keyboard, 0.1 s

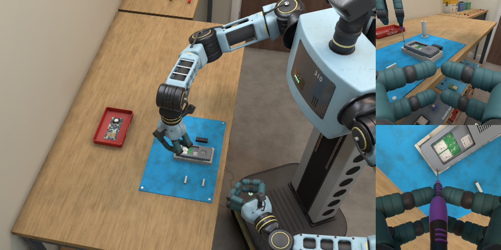R -47 1054 741, -1 100 -3, 72 -1 -70, 3, tips 18 -10 107, 19 9 107, -19 5 109, -19 -4 109. L 148 1059 615, -42 12 90, 91 0 42, 3, tips 19 10 109, 19 -10 109, -19 -10 109, -19 10 109. Base. Camera 1135, 0 79 62, 100 0 0

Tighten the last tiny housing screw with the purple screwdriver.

R> d1 f1 w1 x3 L> x1
